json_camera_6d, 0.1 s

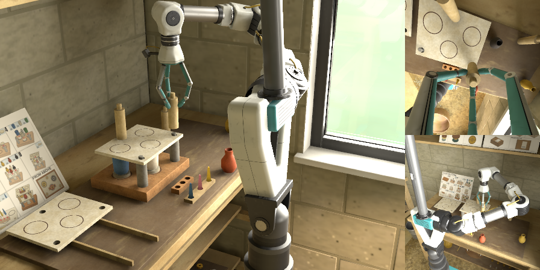R -98 -104 1769, 2 91 42, 65 -33 69, 28, tips 0 -20 198, 19 11 199, -17 11 199. Base. Camera 887, -2 -91 -41
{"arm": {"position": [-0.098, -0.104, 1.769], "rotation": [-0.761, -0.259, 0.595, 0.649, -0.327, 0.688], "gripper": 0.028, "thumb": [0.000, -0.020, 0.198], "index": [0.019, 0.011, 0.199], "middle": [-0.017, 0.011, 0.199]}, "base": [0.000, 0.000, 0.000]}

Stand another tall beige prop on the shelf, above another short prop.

{"arm": {"position": [-0.100, -0.100, 1.763], "rotation": [-0.761, -0.256, 0.596, 0.648, -0.321, 0.690], "gripper": 0.013, "thumb": [0.000, -0.009, 0.195], "index": [0.002, 0.001, 0.193], "middle": [-0.002, 0.001, 0.193]}, "base": [0.000, 0.000, 0.000]}
